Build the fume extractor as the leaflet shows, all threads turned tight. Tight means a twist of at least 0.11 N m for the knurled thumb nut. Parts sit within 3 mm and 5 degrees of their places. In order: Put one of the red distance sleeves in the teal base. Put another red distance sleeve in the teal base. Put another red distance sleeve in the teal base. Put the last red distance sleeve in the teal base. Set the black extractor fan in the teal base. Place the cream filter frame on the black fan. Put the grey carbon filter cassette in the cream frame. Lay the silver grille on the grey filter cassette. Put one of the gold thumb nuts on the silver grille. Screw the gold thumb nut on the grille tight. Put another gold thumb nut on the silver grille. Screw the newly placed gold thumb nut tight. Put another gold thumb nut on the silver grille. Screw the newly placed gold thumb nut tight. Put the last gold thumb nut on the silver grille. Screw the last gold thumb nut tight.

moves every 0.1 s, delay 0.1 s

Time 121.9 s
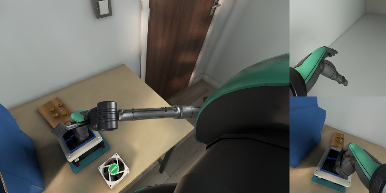C548 R443617306468592478438497578000t518537606i519553608m507545565r490543558l478541553e558586312 L353457236444486582577528557096t515512623i521394624m504394625r487393622l472396602e394554233 E461546

R499500500
R499500499
R500501499
hold
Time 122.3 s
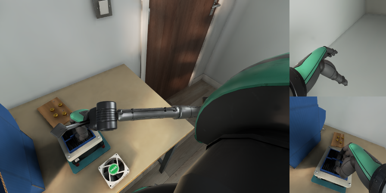C548 R442618306468592478438497578000t518537606i519553608m507545565r490543558l478541553e557586312 L353457236444486582577528557096t515512623i521394624m504394625r487393622l472396602e394554233 E461546

R501501500
R501502500
R501503500
R500503500
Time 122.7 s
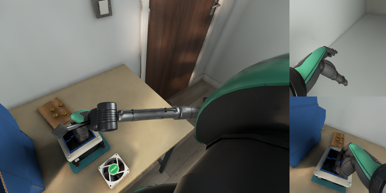C548 R442619306468592478438497578000t518537606i519553608m507545565r490543558l478541553e558586312 L353457236444486582577528557096t515512623i521394624m504394625r487393622l472396602e394554233 E461546

R500502500
hold
hold
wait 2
R500503501
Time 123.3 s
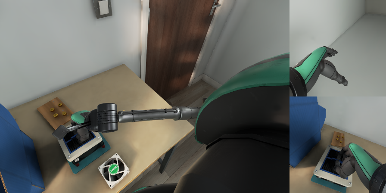C548 R442619306468592478438497578000t518537606i519553608m507545565r490543558l478541553e558586312 L353457236444486582577528557096t515512623i521394624m504394625r487393622l472396602e394554233 E461546

R500506501
R500507500
R500506500
hold
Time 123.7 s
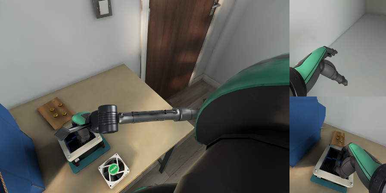C548 R442622306468592478438497578000t518537606i519553608m507545565r490543558l478541553e558587311 L353457236444486582577528557096t515512623i521394624m504394625r487393622l472396602e394554233 E461546

R501502500
Rt500504498
Rt500505498i501495497m500500499r500500499l500501499
Rt500504499i501496498
Rt500501499i500498499m500500499l501500500
Rt500499500i500501500m500500501r500500501l500499501
Rt500498500
Rt500497501i500502500
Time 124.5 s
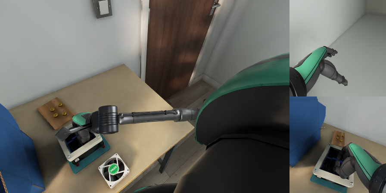C548 R442622306467592478438497578000t518536605i519554608m507545565r490542558l478541553e558587311 L353457236444486582577528557096t515512623i521394624m504394625r487393622l472396602e394554233 E461546

Rt500497501i500503500
Rt500495502i499504500
Rt499495502
Rt499495501
Rt499496501
